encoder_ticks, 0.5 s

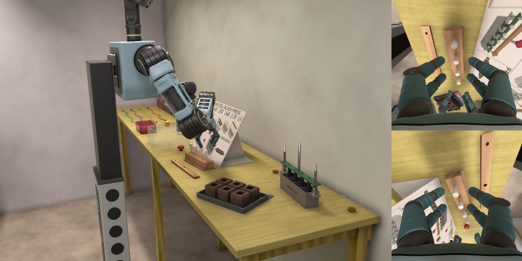R joints 23 23 -56 111 -144 93 69, 353 -24 133, 3 19 -98, -99 14 0, 42, tips 18 -29 131, 19 29 131, -19 28 131, -19 -29 131. L joints 43 52 -75 125 -124 77 73, 341 123 155, 3 -17 -99, 100 5 2, 41, tips 18 29 131, 19 -29 131, -19 -29 131, -19 29 131. Torso joints 902. Base. Camera -270 -1616 622, 33 91 -24, 94 -35 -4
2306,2310,1411,3309,412,3103,2838,42,18,-29,131,19,29,131,-19,28,131,-19,-29,131,2543,2641,1190,3465,634,2921,2874,41,18,29,131,19,-29,131,-19,-29,131,-19,29,131,902,0,0,2048

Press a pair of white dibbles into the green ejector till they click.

2306,2310,1411,3308,412,3102,2837,42,18,-30,131,19,29,131,-19,28,131,-19,-28,131,2516,2615,1182,3431,613,2896,2908,42,18,29,131,19,-30,131,-19,-29,131,-19,29,131,902,0,0,2048
